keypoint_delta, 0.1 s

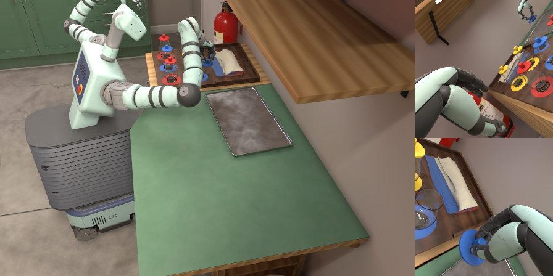R -7 774 1437, 0 100 0, 79 0 61, 9, tips 13 29 104, 18 50 105, 3 51 105. L -394 721 1889, 41 91 -9, -88 42 20, 52, tips 13 -7 105, 18 -71 106, 4 -72 106. Base. Camera 943, 0 65 76, 100 0 0

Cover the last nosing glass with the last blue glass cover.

R484499536507499505494499495t500509497i500495498m501496499 L500500500496502501504498499t500500500i500500500m500500500 B500500500
